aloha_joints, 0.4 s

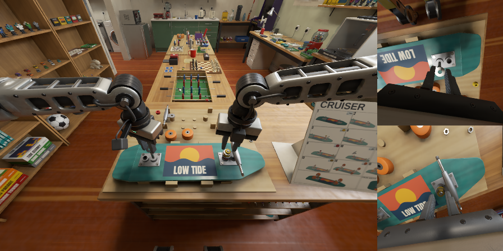R joints 106 40 -113 119 -85 74 88, 371 -138 123, 0 0 -100, -22 -98 0, 25. L joints 90 42 -94 120 -92 86 -125, 366 132 124, 1 0 -100, 39 92 0, 24. Torso joints 458. Base. Head 0 45. Camera 121 0 473, 71 0 -71, 0 -100 0
[1.577, 0.741, -1.646, 2.096, -1.611, 1.507, -2.184, 0.22, 1.856, 0.701, -1.969, 2.074, -1.480, 1.286, 1.537, 0.23, 0.458, 0.000, 0.000, 0.000, -0.002, 0.786]

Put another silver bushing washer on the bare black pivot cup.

[1.568, 0.738, -1.650, 2.087, -1.613, 1.503, -2.186, 0.19, 1.856, 0.701, -1.969, 2.074, -1.480, 1.286, 1.537, 0.23, 0.458, 0.000, 0.000, 0.000, -0.004, 0.784]
